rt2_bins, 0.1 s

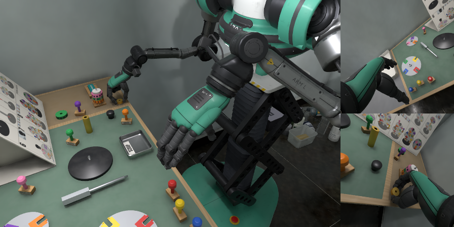R 431 -318 15, 1 0 -100, 95 -30 1, 19, tips 15 28 124, 23 63 125, 6 60 125, -10 43 56, -22 42 50. L 447 288 268, 0 0 -100, -100 0 0, 96, tips 15 12 123, 21 -106 124, 4 -106 125, -12 -107 122, -28 -104 102. Base. Camera 648 613 640, -35 -71 -60, -89 46 -2

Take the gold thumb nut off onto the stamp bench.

0 128 128 128 128 128 128 201 128 127 128 128 129 128 128 129 128 128 128 128 128 128 128 128 128 128 128 128 128 0 128 128 128 128 128 128 128 128 128 128 128 128 128 128 128 128 128 128
